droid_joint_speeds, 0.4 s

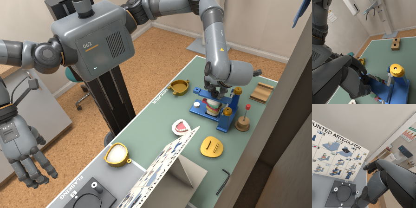R joints 45 131 -40 114 -67 53 -159, 469 -380 309, -1 0 -100, 98 -17 -1, 96, tips 17 -13 122, 29 106 123, 6 107 125, -18 107 121. L joints 93 54 -93 82 124 -111 -151, 536 233 141, -3 0 -100, 96 -28 -3, 34, tips 16 -22 123, 26 -71 124, 6 -73 124, -13 -42 59. Torso joints 662. Base. Camera 888 -261 766, -57 34 -75, 63 77 -14

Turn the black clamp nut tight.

[0.01, 0.01, -0.01, 0.00, 0.01, -0.01, -0.01, 0.00, 0.000, 0.000, 0.000, 0.000, 0.000, 0.000, 0.000, 0.000, 0.000, 0.000, 0.000, 0.000, -0.05, 0.43, -0.03, -0.05, 0.77, 0.75, 1.54, 0.62, 0.000, 0.000, 0.000, 0.000, 0.000, 0.000, 0.000, 0.003, 0.003, 0.001, 0.001, 0.011, 0.000, 0.000, 0.000, 0.000]
